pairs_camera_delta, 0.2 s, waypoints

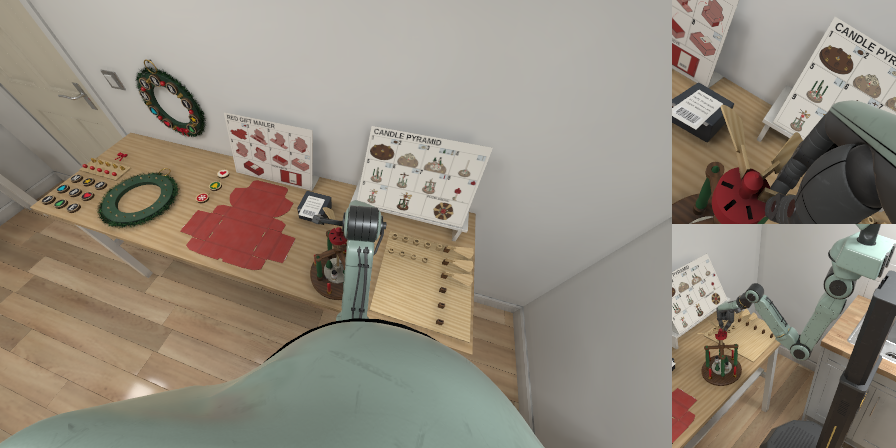R 41 25 796, -14 55 82, 31 -76 57, 0, tips 20 47 148, 23 65 150, 8 54 76, -13 51 68. Base. Camera 936, 0 -60 -80

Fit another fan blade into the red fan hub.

position x=+0 y=-6 z=+4 rotation rx=+1.8 ry=-9.5 rz=-12.9 thumb thumb_x=+2 thumb_y=+9 thumb_z=-3 index index_x=+1 index_y=-10 index_z=-4 middle middle_x=+0 middle_y=+0 middle_z=+0 ring ring_x=+0 ring_y=-1 ring_z=+1 | base forward=+1 left=+0 turn_left=+0.0
